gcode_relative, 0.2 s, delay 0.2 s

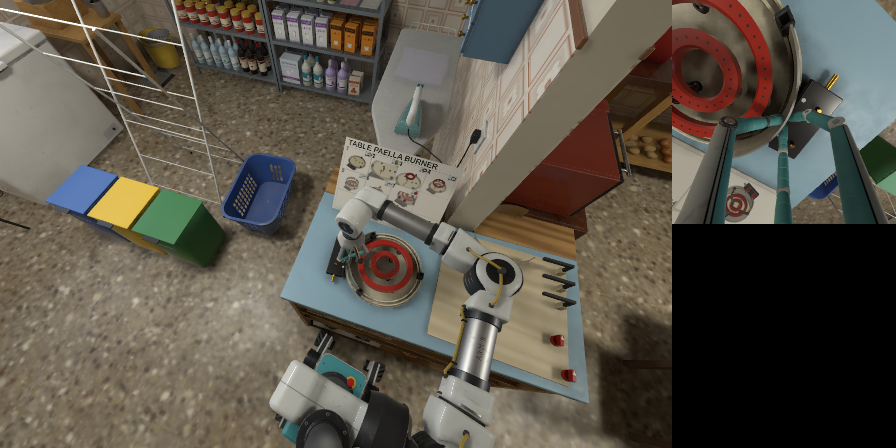R 454 159 872, 3 1 -100, -24 97 0, 5, tips 0 -6 198, 10 4 200, -10 4 200. Base. Camera 109 28 1798, 42 22 -88, 47 -88 0

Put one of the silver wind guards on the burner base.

G91 G1 X0.6 Y0.0 Z5.6 A0.0 B0.0 C0.0 S10.8
M100 (thumb) 0.0 -2.3 0.2
M100 (index) 2.2 1.1 -0.3
M100 (middle) -2.4 1.2 -0.3
